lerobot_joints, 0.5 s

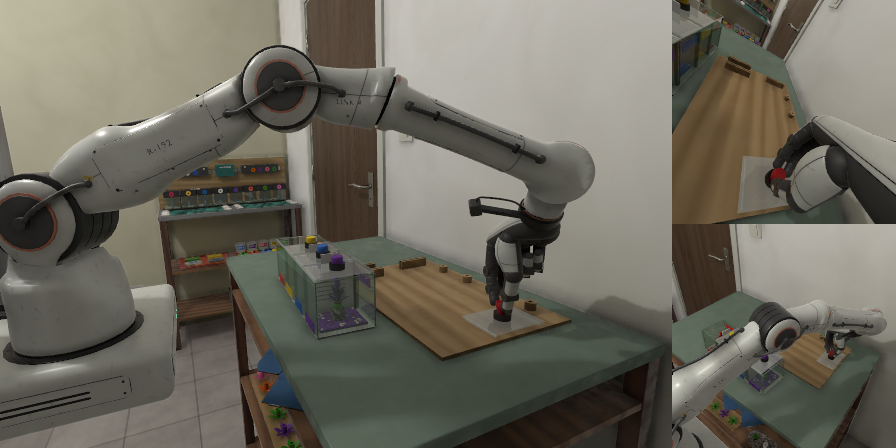R joints 19 58 54 18 78 -118, 784 -106 57, 0 0 -100, 49 87 0, 12, tips 22 50 176, 34 84 178, 9 82 177, -15 61 79, -31 59 72. Torso joints 515. Base. Camera 229 -618 353, 37 91 -19, 92 -38 -4
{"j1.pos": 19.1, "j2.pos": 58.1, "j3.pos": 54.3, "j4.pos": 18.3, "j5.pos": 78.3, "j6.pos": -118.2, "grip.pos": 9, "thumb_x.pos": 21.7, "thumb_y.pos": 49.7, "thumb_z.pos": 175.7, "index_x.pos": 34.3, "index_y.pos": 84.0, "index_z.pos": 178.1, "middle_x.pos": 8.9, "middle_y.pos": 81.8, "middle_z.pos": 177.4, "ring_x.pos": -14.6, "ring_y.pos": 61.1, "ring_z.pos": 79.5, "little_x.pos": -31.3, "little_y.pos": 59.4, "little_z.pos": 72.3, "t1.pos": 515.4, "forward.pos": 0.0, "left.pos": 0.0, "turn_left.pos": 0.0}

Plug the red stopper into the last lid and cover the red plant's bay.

{"j1.pos": 19.1, "j2.pos": 58.8, "j3.pos": 54.6, "j4.pos": 19.2, "j5.pos": 77.3, "j6.pos": -118.9, "grip.pos": 0, "thumb_x.pos": 24.7, "thumb_y.pos": 79.5, "thumb_z.pos": 163.8, "index_x.pos": 30.4, "index_y.pos": 66.1, "index_z.pos": 171.3, "middle_x.pos": 8.4, "middle_y.pos": 68.6, "middle_z.pos": 171.3, "ring_x.pos": -15.0, "ring_y.pos": 61.6, "ring_z.pos": 79.1, "little_x.pos": -30.6, "little_y.pos": 59.4, "little_z.pos": 72.4, "t1.pos": 515.3, "forward.pos": 0.0, "left.pos": 0.0, "turn_left.pos": 0.0}
